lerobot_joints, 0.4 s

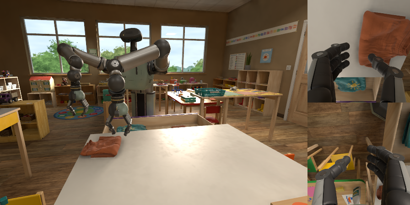R joints 115 31 -120 106 -69 16 42, 516 -173 884, -1 -1 -100, -51 86 -1, 37, tips 0 -28 145, 23 27 147, 0 27 147, -23 27 147. L joints 110 21 -128 76 -66 26 -102, 631 200 864, -2 0 -100, 41 -91 -1, 42, tips 0 30 145, 23 -29 147, 0 -29 147, -23 -29 147. Torso joints 653. Base. Camera 1216 584 1167, -92 -33 -23, -33 94 0
{"right_j1.pos": 115.1, "right_j2.pos": 31.2, "right_j3.pos": -120.1, "right_j4.pos": 106.4, "right_j5.pos": -69.1, "right_j6.pos": 15.6, "right_j7.pos": 41.8, "right_grip.pos": 30, "right_thumb_x.pos": 0.0, "right_thumb_y.pos": -28.3, "right_thumb_z.pos": 145.5, "right_index_x.pos": 23.0, "right_index_y.pos": 26.8, "right_index_z.pos": 146.9, "right_middle_x.pos": 0.0, "right_middle_y.pos": 26.8, "right_middle_z.pos": 146.9, "right_ring_x.pos": -23.0, "right_ring_y.pos": 26.7, "right_ring_z.pos": 146.8, "left_j1.pos": 109.9, "left_j2.pos": 21.1, "left_j3.pos": -127.6, "left_j4.pos": 75.6, "left_j5.pos": -65.7, "left_j6.pos": 25.6, "left_j7.pos": -102.0, "left_grip.pos": 33, "left_thumb_x.pos": 0.0, "left_thumb_y.pos": 30.5, "left_thumb_z.pos": 145.2, "left_index_x.pos": 23.0, "left_index_y.pos": -28.6, "left_index_z.pos": 146.7, "left_middle_x.pos": 0.0, "left_middle_y.pos": -29.0, "left_middle_z.pos": 146.8, "left_ring_x.pos": -23.0, "left_ring_y.pos": -28.7, "left_ring_z.pos": 146.6, "t1.pos": 653.3, "forward.pos": 0.0, "left.pos": 0.0, "turn_left.pos": 0.0}

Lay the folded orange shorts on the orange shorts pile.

{"right_j1.pos": 115.1, "right_j2.pos": 31.3, "right_j3.pos": -120.1, "right_j4.pos": 106.4, "right_j5.pos": -69.1, "right_j6.pos": 15.6, "right_j7.pos": 41.8, "right_grip.pos": 30, "right_thumb_x.pos": 0.0, "right_thumb_y.pos": -27.6, "right_thumb_z.pos": 145.4, "right_index_x.pos": 23.0, "right_index_y.pos": 27.4, "right_index_z.pos": 146.8, "right_middle_x.pos": 0.0, "right_middle_y.pos": 27.1, "right_middle_z.pos": 147.0, "right_ring_x.pos": -23.0, "right_ring_y.pos": 25.9, "right_ring_z.pos": 146.7, "left_j1.pos": 107.9, "left_j2.pos": 22.9, "left_j3.pos": -126.5, "left_j4.pos": 76.8, "left_j5.pos": -62.2, "left_j6.pos": 23.1, "left_j7.pos": -101.5, "left_grip.pos": 26, "left_thumb_x.pos": 0.0, "left_thumb_y.pos": 27.4, "left_thumb_z.pos": 145.1, "left_index_x.pos": 23.0, "left_index_y.pos": -26.5, "left_index_z.pos": 146.7, "left_middle_x.pos": 0.0, "left_middle_y.pos": -26.9, "left_middle_z.pos": 146.7, "left_ring_x.pos": -23.0, "left_ring_y.pos": -26.6, "left_ring_z.pos": 146.6, "t1.pos": 653.3, "forward.pos": -0.1, "left.pos": 0.0, "turn_left.pos": 0.0}
